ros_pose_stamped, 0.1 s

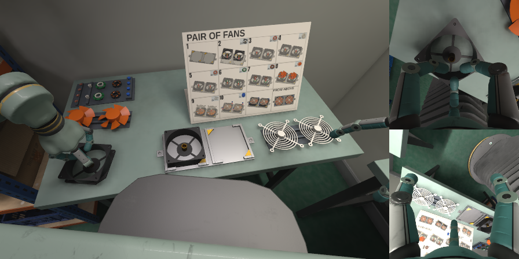R 296 -355 196, 0 0 -100, -24 97 0, 142, tips 0 -82 147, 71 41 147, -71 41 147. L 311 348 64, 0 0 -100, 99 -15 0, 24, tips 0 20 132, 17 -10 132, -18 -10 132. Base. Camera 95 6 545, 57 5 -82, 8 -100 0
right_pose: {position: {x: 0.2964, y: -0.3550, z: 0.1958}, orientation: {x: -0.119, y: 0.993, z: 0.000, w: 0.002}}
right_gripper: {position: 0.1421}
right_thumb: {thumb_x: 0.0000, thumb_y: -0.0818, thumb_z: 0.1467}
right_index: {index_x: 0.0707, index_y: 0.0408, index_z: 0.1467}
right_middle: {middle_x: -0.0707, middle_y: 0.0408, middle_z: 0.1467}
left_pose: {position: {x: 0.3113, y: 0.3476, z: 0.0640}, orientation: {x: 0.759, y: 0.651, z: -0.001, w: 0.002}}
left_gripper: {position: 0.0242}
left_thumb: {thumb_x: 0.0000, thumb_y: 0.0205, thumb_z: 0.1324}
left_index: {index_x: 0.0171, index_y: -0.0097, index_z: 0.1320}
left_middle: {middle_x: -0.0177, middle_y: -0.0097, middle_z: 0.1322}
base: {forward: 0.0000, left: 0.0000, turn_left: 0.000}

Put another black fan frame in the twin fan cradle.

right_pose: {position: {x: 0.2971, y: -0.3552, z: 0.1955}, orientation: {x: -0.119, y: 0.993, z: -0.001, w: 0.001}}
left_pose: {position: {x: 0.3089, y: 0.3537, z: 0.0593}, orientation: {x: 0.763, y: 0.646, z: -0.001, w: 0.000}}
left_gripper: {position: 0.0244}
left_thumb: {thumb_x: 0.0000, thumb_y: 0.0203, thumb_z: 0.1325}
left_index: {index_x: 0.0167, index_y: -0.0094, index_z: 0.1320}
left_middle: {middle_x: -0.0179, middle_y: -0.0097, middle_z: 0.1322}
